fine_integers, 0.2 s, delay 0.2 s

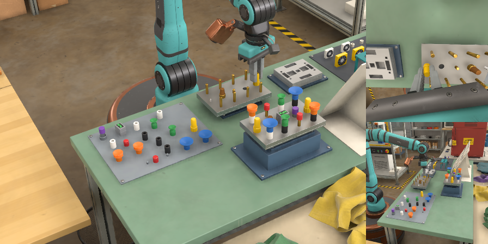R 558 214 66, 0 0 -100, 60 -80 0, 15. Camera 2078 -114 1068, -80 5 -60, 11 99 -6
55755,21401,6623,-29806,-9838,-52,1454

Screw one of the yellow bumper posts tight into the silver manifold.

55771,21310,6703,-29857,-9724,-21,2454
